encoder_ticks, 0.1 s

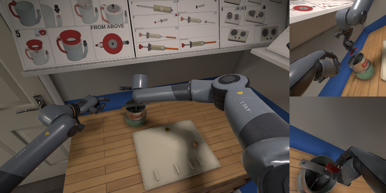R joints 72 49 -89 82 46 -59 91, 732 -197 192, -1 1 -100, 92 -40 -1, 14, tips 17 31 123, 25 62 125, 6 62 124, -13 42 57. L joints 34 42 -44 104 44 -34 10, 656 30 249, 31 -30 -90, -63 65 -43, 0, tips 35 -77 94, 29 -110 121, 6 -40 65, -13 -37 60. Torso joints 838. Base. Camera 149 -27 742, 71 -25 -66, -33 -94 0
2865,2605,1034,2977,2575,1374,3081,14,17,31,123,25,62,125,6,62,124,-13,42,57,2435,2521,1551,3228,2546,1658,2163,0,35,-77,94,29,-110,121,6,-40,65,-13,-37,60,838,0,0,2048

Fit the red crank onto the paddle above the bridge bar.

2860,2597,1031,2964,2565,1382,3086,0,20,56,114,24,47,120,6,50,119,-13,42,57,2435,2522,1551,3228,2546,1659,2162,0,35,-77,94,30,-110,121,6,-40,65,-13,-37,60,838,0,0,2048
